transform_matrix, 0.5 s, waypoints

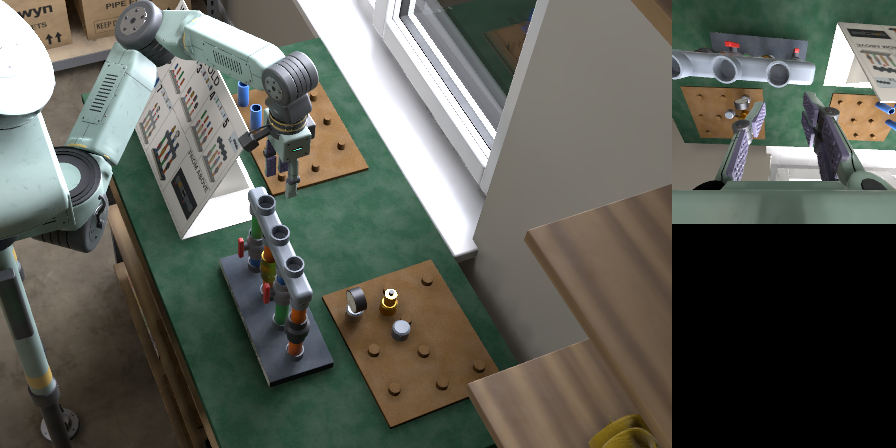R 601 -65 1056, 0 0 -100, -5 100 0, 48. Base. Camera 121 -1113 2431, 30 53 -79, 91 -40 8
matrix: -0.999 -0.050 0.005 0.601 -0.050 0.999 0.001 -0.065 -0.005 0.000 -1.000 1.056; gripper: 0.048
base: 0.000 0.000 0.000

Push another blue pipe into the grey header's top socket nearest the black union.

matrix: -0.974 -0.220 0.046 0.659 -0.219 0.975 0.025 0.063 -0.051 0.014 -0.999 1.036
